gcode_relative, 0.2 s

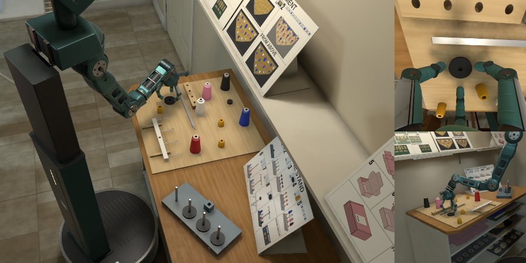R 527 102 49, -1 0 -100, -80 -60 1, 66, tips 0 -41 153, 35 20 152, -36 21 152. Base. Camera -432 -1073 1440, 48 48 -74, 74 -68 4

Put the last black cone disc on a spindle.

G91 G1 X-0.1 Y0.3 Z-19.1 A0.0 B0.0 C0.0 S65.4
